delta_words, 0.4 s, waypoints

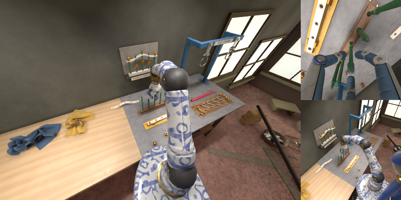R 38 585 593, 1 100 0, -44 0 90, 24, tips 0 -20 147, 17 10 146, -17 10 147. Base. Camera 728, 0 72 69, 100 0 0

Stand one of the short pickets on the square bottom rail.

R right 0 tipaway 0 close 10t500506500i497498501m505497500
